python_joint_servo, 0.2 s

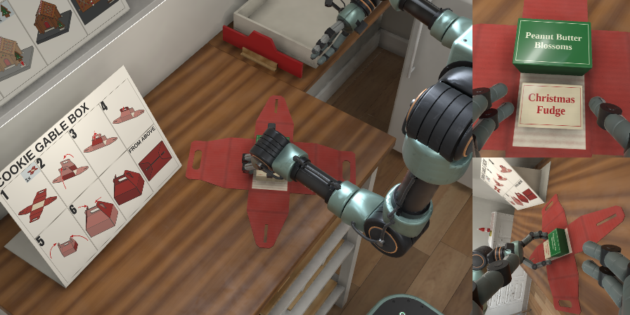R joints 23 11 74 70 -88 79, 570 -125 1065, 14 85 -50, 27 -52 -81, 69, tips 0 -44 146, 12 42 146, -12 42 146. L joints 1 -2 90 23 -73 34, 496 135 908, 30 -40 -87, -80 -60 0, 87, tips 0 51 145, 12 -55 146, -12 -50 147. Torso joints 906. Base. Camera -205 1026 2280, 44 -48 -76, -74 -67 0
right.servo_j([0.396, 0.199, 1.289, 1.220, -1.540, 1.371])
right.gripper.move(0.069)
right.move_thumb(0.000, -0.044, 0.146)
right.move_index(0.012, 0.042, 0.146)
right.move_middle(-0.012, 0.042, 0.146)
left.servo_j([0.019, -0.028, 1.572, 0.400, -1.277, 0.586])
left.gripper.move(0.087)
left.move_thumb(0.000, 0.051, 0.145)
left.move_index(0.012, -0.055, 0.146)
left.move_middle(-0.012, -0.050, 0.147)
torso.move(0.906)
base.move(0.000, 0.000, 0.000)

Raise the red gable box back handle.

right.gripper.move(0.070)
right.move_index(0.012, 0.043, 0.146)
right.move_middle(-0.012, 0.043, 0.146)
left.servo_j([0.012, -0.024, 1.638, 0.398, -1.333, 0.610])
left.gripper.move(0.090)
left.move_thumb(0.000, 0.054, 0.145)
left.move_index(0.012, -0.054, 0.146)
left.move_middle(-0.012, -0.053, 0.146)
